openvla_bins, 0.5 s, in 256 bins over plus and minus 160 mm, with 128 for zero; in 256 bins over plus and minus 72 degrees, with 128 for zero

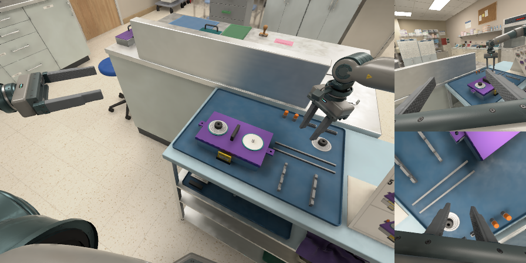R 420 -1 693, 0 66 75, -26 -73 64, 50. L -285 -137 507, 89 -30 35, 46 64 -61, 128. Base. Camera 600, 0 -65 -76

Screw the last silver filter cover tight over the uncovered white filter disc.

177 139 135 129 78 71 100 128 128 128 128 128 128 255 128 128 128
